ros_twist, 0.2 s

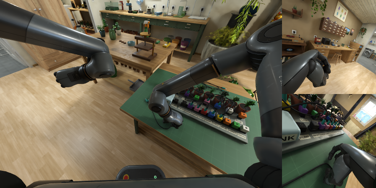R 372 -186 4, -1 0 -100, -20 -98 0, 14, tips 17 25 108, 26 68 109, 6 44 72, -13 41 62. L 485 325 264, 57 61 -55, 66 -74 -13, 0, tips 13 -53 99, 24 -40 99, 6 -45 66, -13 -42 57. Base. Head -1 47. Camera 129 -2 528, 68 -2 -74, -3 -100 0

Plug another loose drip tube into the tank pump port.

right_twist: {linear: {x: 0.000, y: 0.000, z: 0.000}, angular: {x: 0.00, y: 0.00, z: 0.00}}
right_gripper: {position: 0.027}
right_thumb: {thumb_x: 0.000, thumb_y: -0.005, thumb_z: 0.000}
right_index: {index_x: 0.000, index_y: 0.000, index_z: 0.000}
right_middle: {middle_x: 0.000, middle_y: -0.001, middle_z: 0.006}
right_ring: {ring_x: 0.001, ring_y: 0.001, ring_z: 0.012}
left_twist: {linear: {x: 0.000, y: 0.000, z: 0.000}, angular: {x: 0.00, y: 0.00, z: 0.00}}
left_gripper: {position: 0.000}
left_thumb: {thumb_x: -0.022, thumb_y: 0.109, thumb_z: 0.069}
left_index: {index_x: 0.008, index_y: -0.095, index_z: 0.071}
left_middle: {middle_x: 0.000, middle_y: 0.002, middle_z: 0.020}
left_ring: {ring_x: 0.000, ring_y: 0.007, ring_z: 0.022}
cmd_vel: {linear: {x: 0.000, y: 0.000}, angular: {z: 0.00}}
head: {pan: 0.00, tilt: 0.00}
